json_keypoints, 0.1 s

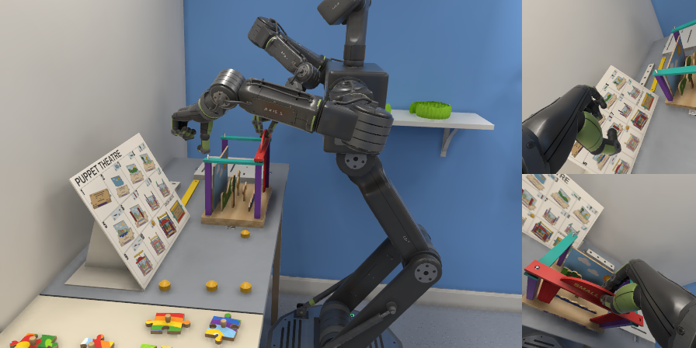R 284 47 1054, 12 0 -99, 99 -6 12, 1, tips 15 37 125, 24 52 126, 6 54 125, -10 42 57, -22 41 52. L 423 407 1101, 20 -17 -96, -73 63 -26, 26, tips 16 -18 107, 16 -76 108, 6 -43 74, -10 -40 66, -21 -39 59. Base. Camera 148 1484 1413, 9 -94 -32, -99 -11 2
{"right": {"points": [269.6, 46.8, 1173.4, 273.1, 47.4, 1053.0, 294.0, 46.1, 1055.5], "thumb": [15.4, 36.8, 124.7], "index": [24.4, 52.2, 126.3], "middle": [5.7, 53.7, 125.4], "ring": [-9.7, 42.4, 57.3], "little": [-21.8, 41.4, 52.4]}, "left": {"points": [398.6, 427.6, 1216.7, 405.9, 421.8, 1094.9, 439.7, 392.9, 1107.0], "thumb": [16.2, -18.3, 106.6], "index": [16.2, -75.8, 107.6], "middle": [6.4, -43.1, 74.1], "ring": [-9.8, -40.4, 66.0], "little": [-21.5, -38.8, 59.5]}, "base": [0.0, 0.0, 0.000]}

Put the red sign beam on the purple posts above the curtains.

{"right": {"points": [269.8, 46.3, 1169.8, 273.4, 47.4, 1049.4, 293.8, 46.0, 1051.8], "thumb": [17.1, 45.0, 122.4], "index": [23.0, 47.5, 124.8], "middle": [5.8, 50.3, 123.9], "ring": [-9.8, 41.6, 57.8], "little": [-21.5, 41.5, 52.5]}, "left": {"points": [398.4, 427.2, 1216.8, 405.6, 421.8, 1094.9, 439.8, 392.6, 1107.1], "thumb": [15.9, -18.4, 106.5], "index": [16.0, -75.7, 107.5], "middle": [6.4, -43.6, 73.6], "ring": [-9.8, -40.3, 65.2], "little": [-21.3, -38.8, 59.6]}}
